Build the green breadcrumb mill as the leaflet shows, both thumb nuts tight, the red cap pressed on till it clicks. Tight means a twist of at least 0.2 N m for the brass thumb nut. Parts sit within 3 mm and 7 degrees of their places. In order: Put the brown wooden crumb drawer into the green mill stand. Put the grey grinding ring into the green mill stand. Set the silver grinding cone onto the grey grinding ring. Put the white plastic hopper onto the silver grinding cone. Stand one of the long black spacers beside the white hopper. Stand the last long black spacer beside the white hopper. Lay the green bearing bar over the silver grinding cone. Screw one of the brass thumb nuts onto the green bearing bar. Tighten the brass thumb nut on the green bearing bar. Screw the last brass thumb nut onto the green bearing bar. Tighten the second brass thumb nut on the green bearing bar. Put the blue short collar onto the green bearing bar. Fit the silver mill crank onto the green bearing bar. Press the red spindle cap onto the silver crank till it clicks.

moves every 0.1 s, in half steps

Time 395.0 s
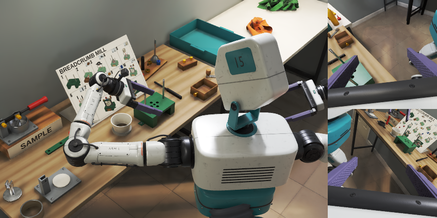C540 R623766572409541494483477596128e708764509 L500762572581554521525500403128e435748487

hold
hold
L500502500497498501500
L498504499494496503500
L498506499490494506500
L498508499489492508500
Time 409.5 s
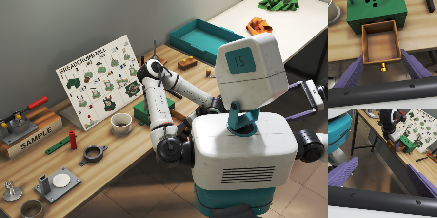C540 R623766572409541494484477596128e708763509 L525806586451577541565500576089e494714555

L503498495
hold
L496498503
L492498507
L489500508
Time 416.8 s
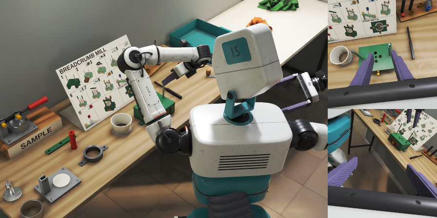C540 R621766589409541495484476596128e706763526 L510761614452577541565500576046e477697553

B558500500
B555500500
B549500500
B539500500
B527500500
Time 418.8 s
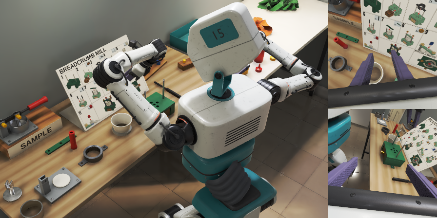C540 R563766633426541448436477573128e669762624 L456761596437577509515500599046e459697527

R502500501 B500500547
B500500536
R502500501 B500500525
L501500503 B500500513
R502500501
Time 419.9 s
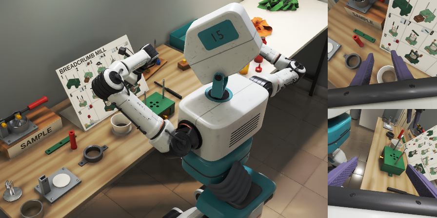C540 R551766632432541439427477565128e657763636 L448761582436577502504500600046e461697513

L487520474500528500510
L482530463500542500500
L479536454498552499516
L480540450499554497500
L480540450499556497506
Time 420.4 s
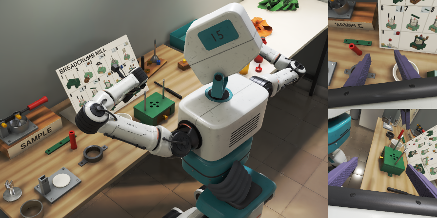C540 R551766632432541439427477565128e656763636 L443771570444578530547500588067e451709486

L482540449498556499500
L483540447498556499506
L483540447498556499500
L483540447500556500506
L484542446498556499500
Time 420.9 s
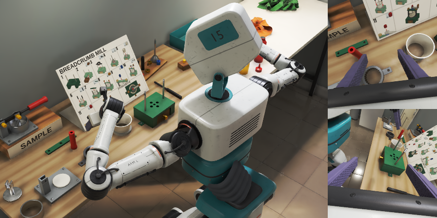C540 R551766632432541439427477565128e656763636 L439782556468578554586500551080e456743449

L483540443498556499506e564604433
L485540444500556500500e558584457
L485540444498556499506e542558473
L485540444497556501500e526532487
L487538445497554501500e513518493
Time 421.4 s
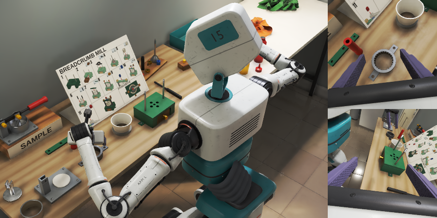C540 R551766632432541439427477565128e656763636 L434793540500578562600500500092e470764437

L490528456499542502500
L493518471499528502500
L497510485497514501500
L500504496498504499503
L500500500
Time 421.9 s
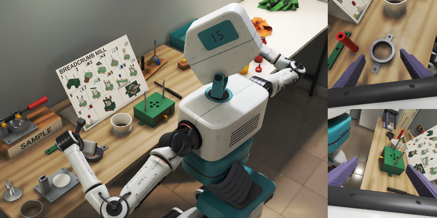C540 R551766632432541439427477565128e656763636 L433796534512579561598500481092e471764437

hold
hold
hold
hold
L503520515e499490497
L507540529499500502500e493478501
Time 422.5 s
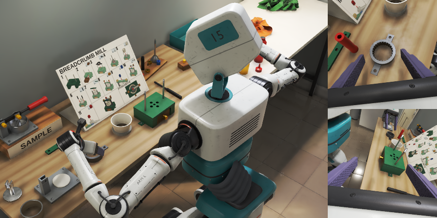C540 R551766632432541439427477565128e656763636 L434799537512579560598500482095e470763437

L507546533e490474501
L506540531e489476503
L504532525e488478505
L504522518e491484504
L502512508e497492501
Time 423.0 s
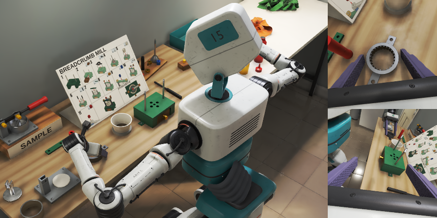C540 R551766632432541439427477565128e656763636 L435808544511579560598500481095e467756439

hold
hold
L500500500500500500471
hold
hold
hold
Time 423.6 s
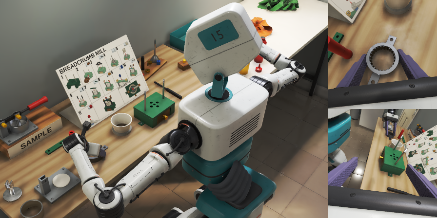C540 R551766632432541439427477565128e656763636 L435808544511579560598500481079e467756439

hold
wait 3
L499470502
L503438504
L512408516
L525394530
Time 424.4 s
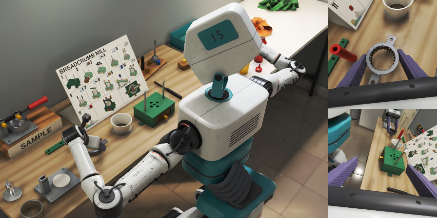C540 R551766632432541439427477565128e656763636 L436797545511579560598500482079e465755440

L544404549
L559422567
L568436576
L572444581
L572448581e464436558
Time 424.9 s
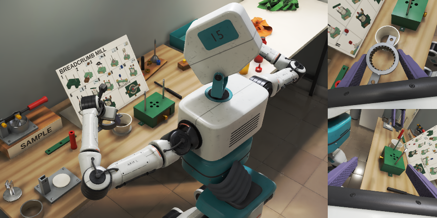C540 R551766632432541439427477565128e656763636 L452776563511580560598500482079e455742451

L572448581e469426565
L572448581e477420572
L572448581e483420580
L572446581e491422586
L572446581e501422590
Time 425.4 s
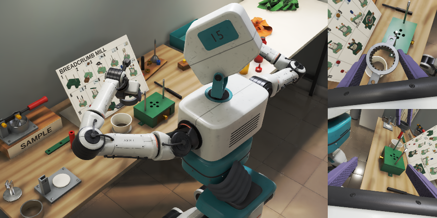C540 R551766632432541439427477565128e656763636 L473763585511580559598500481079e449720473

L571446583e512424591
L571446583
L571448583
L568460579
L551510558
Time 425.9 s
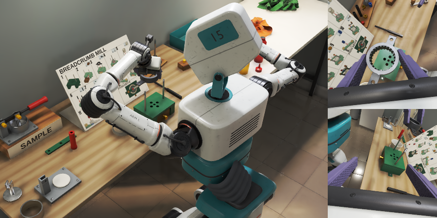C540 R551766632432541439427477565128e656763636 L493750608511580559598500481079e455701499

L527560533e508492539
L508570514e501502519
L501552503502500501500e495508509
L496526498
L496506498
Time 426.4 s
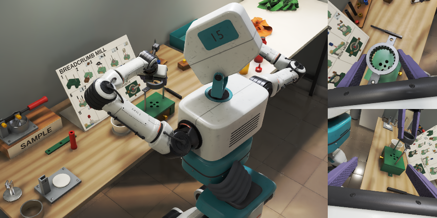C540 R551766632432541439427477565128e656763636 L497764612511579560598501481079e455701506

hold
hold
hold
L498500499500498500500
L497502501
L499506502
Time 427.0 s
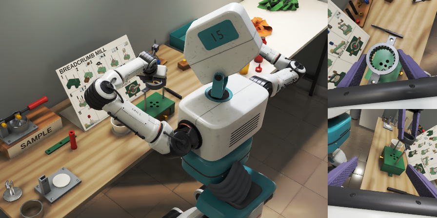C540 R551766632432541439427477565128e656763636 L497765613510579560598501482079e455701506

L500508500
L501508498
L499510497
hold
hold
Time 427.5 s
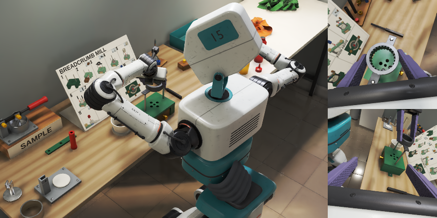C540 R551766632432541439427477565128e656763636 L497767612510579560598500482079e455702506

hold
L500498500
L500500500
L500518500
L500536500
L500546500
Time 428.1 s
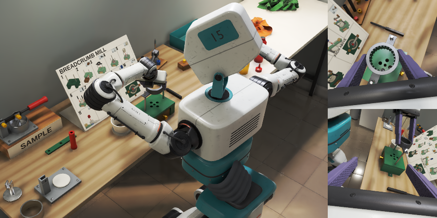C540 R551766632432541439427477565128e656763636 L497772612510579561599500483079e455703507

L498554499
L499556502
L500546500e501504514
L498544499
L499544502
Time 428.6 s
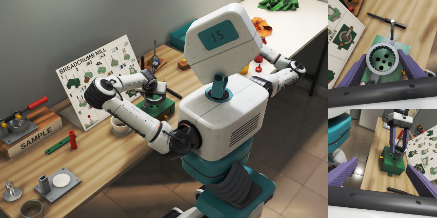C540 R551766632432541439427477565128e656763636 L497787612510579560598500483079e454705512

L499536502
L498524499
L498516499
L499512502500500500510
L499508502499500502509
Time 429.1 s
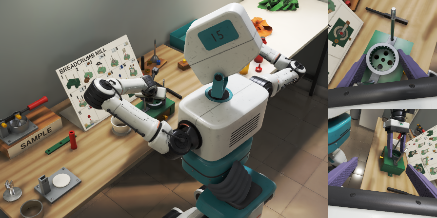C540 R551766632432541439427477565128e656763636 L497793612510580560599500483079e453708515

hold
hold
hold
hold
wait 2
L501472498
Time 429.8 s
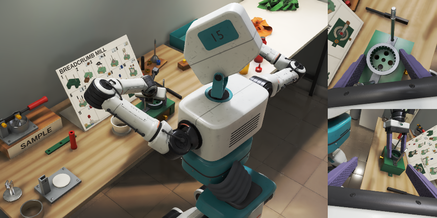C540 R551766632432541439427477565128e656763636 L497793613510580560598501483088e453708515

L498442499
L489416496500496500500e510472462
L475406491501492498500e509472450
L449414481502484501500
L420430472502474501500
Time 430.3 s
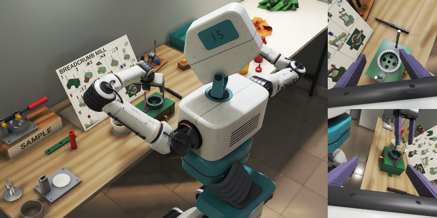C540 R551766632432541439427477565128e656763636 L490772610505579561599501490088e455702503

L403450465500468500500
L396466461500466500500
L391472461502464501500e501506441
L390472460502462501500e504506447
L391472458502462501500e505508455
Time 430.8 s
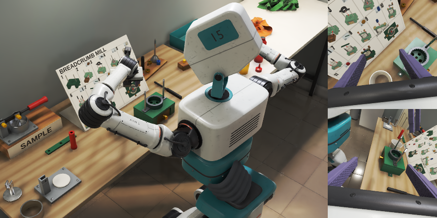C540 R551766632432541439427477565128e656763636 L462761600486578561597500522088e454704485

L392472459502464501500e496518461
L392472459502464501500e491524470
L391474458501464503500
L394472460501464503500
L402472462502466501500
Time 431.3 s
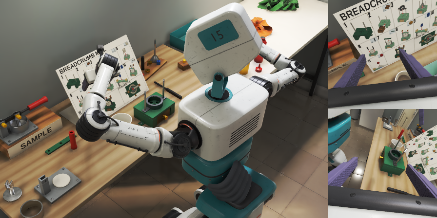C540 R551766632432541439427477565128e656763636 L432753588465577554584500554088e453709477

L423480469502474501500e494514494
L446486477499482502500e494512499
L472494489499490502500
L492496498
hold
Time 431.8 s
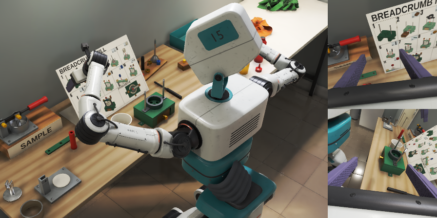C540 R551766632432541439427477565128e656763636 L419750583458576549575500566088e452711476

hold
hold
hold
R499500502
R497500510500504500500
R493500521500508500500
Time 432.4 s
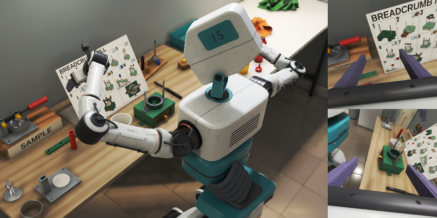C540 R550766633431541440429477566128e656763636 L419750583457576549575500566088e452711476

R489502537499512502500e495510502
R483502555499518502500e491516504
R479502571498524504500e491514504 L500502500
R477502583496528503500e487516507
R476504597496532503500e481520510
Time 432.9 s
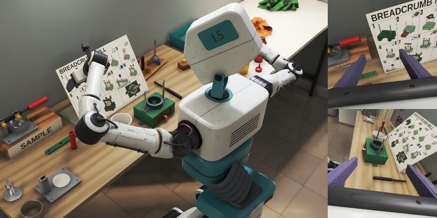C540 R545766652419538455445477580128e654766637 L419750583457576549575500566088e452711476

R475506612496536503500e482522508
R476506622494538503500e478520511
R477510629494540503500e472520514
R478512636492542502500e468518517
R480514640492544502500e463514521
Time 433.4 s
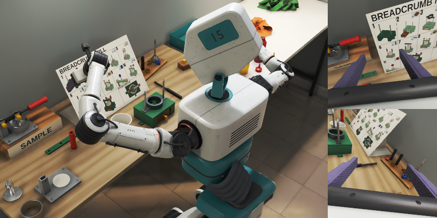C540 R539769687407534485478483596128e646772641 L419750583457576549575500566088e452711476

R480520635491544500500e461512522
R472526608486538492500
R458534564481528485500
R445536529477522480500
R441532516476522478500
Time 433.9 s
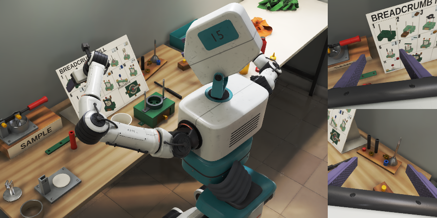C540 R528777707411545504504501600128e633772648 L419750583457576549575500566088e452711476

R442522514479524477500
R446514511483524477500e450476525
R447508505486524476500e453468522
R453504499488526475500e457464520
R460496498492528477500e458462518
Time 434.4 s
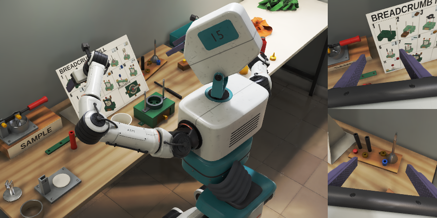C540 R513780709426565515529512595128e619765655 L419750583457576549575500566088e452711476

R467488502497528480500e463462514
R472482505502528485500e466464511
R478476511502528488500e470460509
R484474512505526491500e473462508
R489472512506524494500e479468505
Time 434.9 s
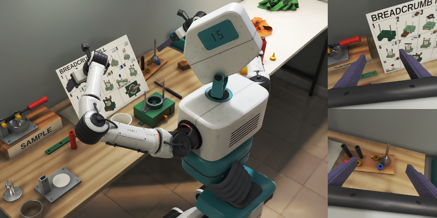C540 R507774711441573534554505584128e610755658 L419750583457576549575500566088e452711476

R491472511506522497500e482470504
R494474511508518498500e487474502
R495480509505512498500e490480501
R497488505503508499500
R501494503
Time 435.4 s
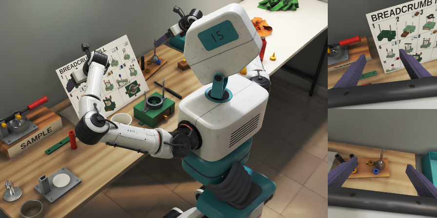C540 R506769714447572545565500576128e606748658 L419750583457576549575500566088e452711476

hold
hold
R499500502
hold
R496510503502500501460
R489534508502502501460
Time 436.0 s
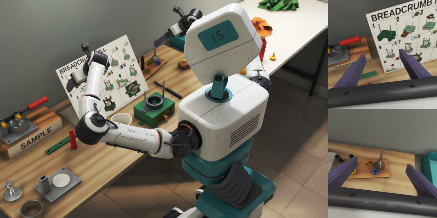C540 R505770714447572545565500576128e606749658 L419750583457576549575500566088e452711476

R483554514500502500460
R482558515
R487544511
R493520505502500501460
R499504502502500501460
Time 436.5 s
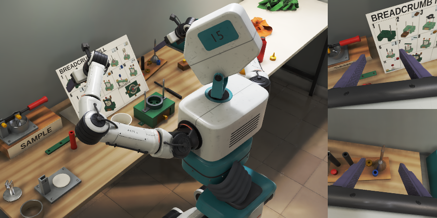C540 R502781717447572546565500576088e604753658 L419750583457576549575500566088e452711476

R500500500500500500460
R500500500500500500460
R500500500500500500460
R502500501500500500474
hold
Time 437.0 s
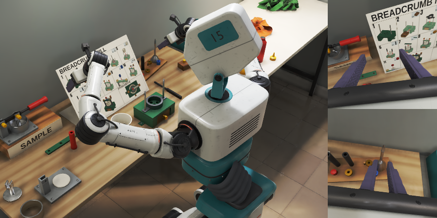C540 R502781717447572546565500576024e604753658 L419750583457576549575500566088e452711476

hold
R487514507
R473528515
R467538518
R471536520
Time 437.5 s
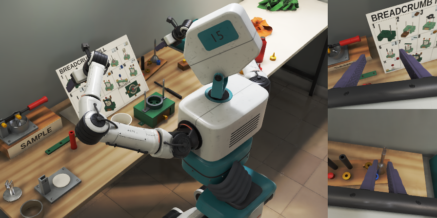C540 R497787720447572546565500576024e599755658 L419750583457576549575500566088e452711476

R476532519
R480526516499500502500
R483520514
R488514509500500500500
R493508505
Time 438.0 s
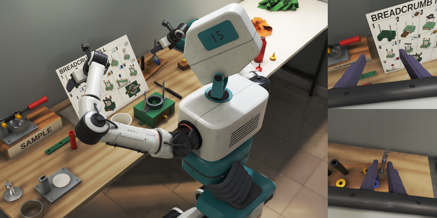C540 R492794724447572545565501576024e592757657 L419750583457576549575500566088e452711476

hold
hold
R500500500500500500476
R500500500
hold
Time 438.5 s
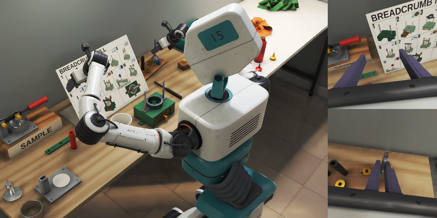C540 R492794725447572545565500576010e592757657 L419750583457576549575500566088e452711476

hold
hold
hold
R499470497
R501442487
R500432450502502501500
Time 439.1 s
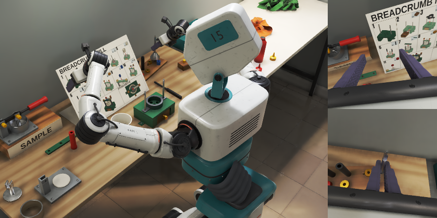C540 R492786722448572545565500576010e592755657 L419750583457576549575500566088e452711476

R503448412502504501500
R503464392500504500500
R505474384499504502500
R504478381499506502500
R504480381498506499500
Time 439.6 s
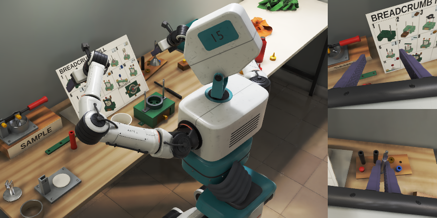C540 R493778691450572548569500572010e599753658 L419750583457576549575500566088e452711476

R502480380498504499500
R502480380500504500500
R504480381499506502500
R503480383499506502500e455478494
R501478382500504500500
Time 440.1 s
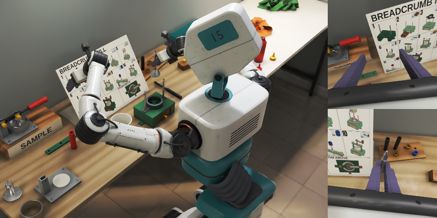C540 R494773659452572550573500569010e591749657 L419750583457576549575500566088e452711476

R502480380500504500500
R503480378500506500500e432444478
R502478380e437406470
R504478381500504500500e439390457
R505484384497506501500e441388445
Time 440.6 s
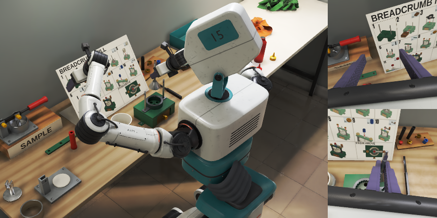C540 R495768626454572553576500565010e573731650 L419750583457576549575500566088e452711476

R505508400e450406441
R503532424500502500500e459432446
R502546460500502500500e472472468
R501544487e484506491
R501528498e493512501
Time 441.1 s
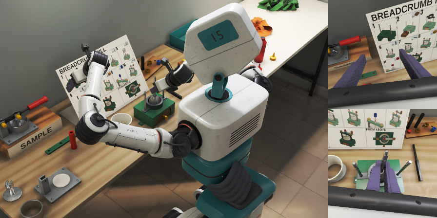C540 R495777612455572553577501564010e563717640 L419750583457576549575500566088e452711476

hold
hold
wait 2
R499502502
R497504501
R497506501
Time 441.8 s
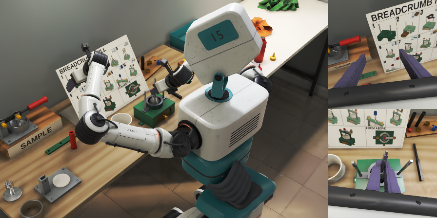C540 R495778612455572553577501564010e563718640 L419750583457576549575500566088e452711476

R500508500
R501510498
R501510498
R500506500
R500502500
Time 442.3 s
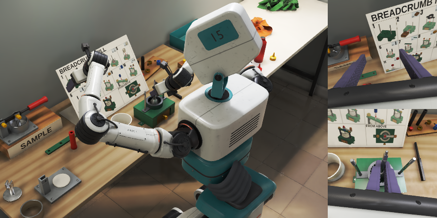C540 R495781612455572553577501564010e562720640 L419750583457576549575500566088e452711476

hold
hold
R500500500500500500510
R500500500500500500508
hold
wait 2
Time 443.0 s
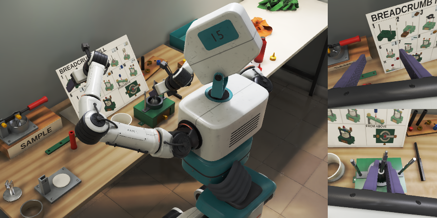C540 R494781612455572553577500564018e562720640 L419750583457576549575500566088e452711476

hold
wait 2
R500474500 L522522498500514500503
R500442500 L547546494500530500508
R500414500 L568564489498544499500
R503398504e539430483 L582578488498554499513
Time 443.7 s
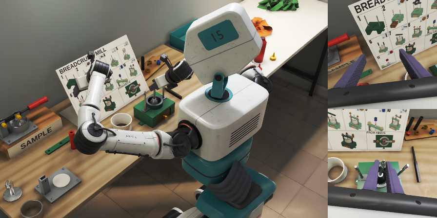C540 R495770612455572553577501564018e565715639 L428759582468577556587501549095e451718470

R508396523e558432491 L589586487498558499500
R519406545499498497500e567464512 L591586484498558499505
R527440574499496497500 L589584483499558497500
R536472597498494499500 L584580485499554497500
R540492606498494499500 L569564488498542499500
